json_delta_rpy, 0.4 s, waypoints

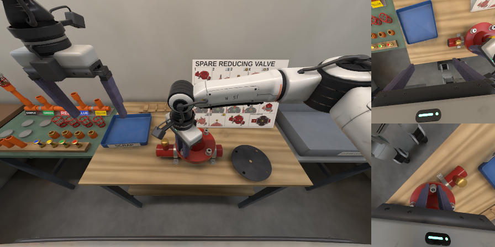R 396 10 126, 0 0 -100, 79 62 0, 27. L 409 250 319, 0 0 -100, -1 -100 0, 128. Base. Head 0 48. Camera 149 0 562, 67 0 -74, 0 -100 0

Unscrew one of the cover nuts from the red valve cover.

{"right": {"position": {"x": 0.1, "y": 0.2, "z": -0.3}, "rotation": {"roll": 0.0, "pitch": 0.0, "yaw": 0.3}, "grip": 0.00}, "left": {"position": {"x": 0.6, "y": 0.2, "z": -0.5}, "rotation": {"roll": -0.2, "pitch": 0.1, "yaw": 0.6}}, "head": {"pan": -0.2, "tilt": 0.0}}
